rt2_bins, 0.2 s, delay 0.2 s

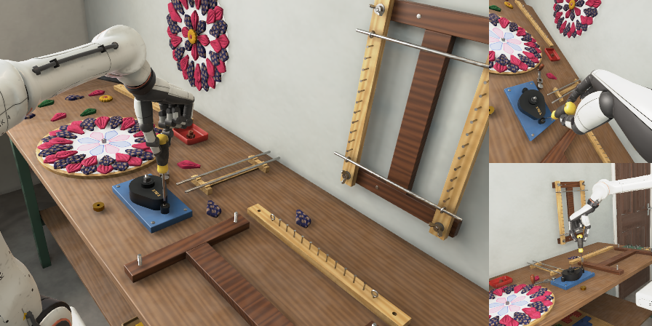R 475 260 1024, 5 -6 -100, 89 45 2, 12, tips 25 42 177, 27 88 178, 9 64 89, -14 61 79, -31 59 73. Base. Camera 7 -564 1524, 57 65 -50, 77 -64 5

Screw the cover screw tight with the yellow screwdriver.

0 128 128 128 128 128 123 255 128 128 128 128 128 128 128 128 128 128 128 128 128 128 128 128 128 128
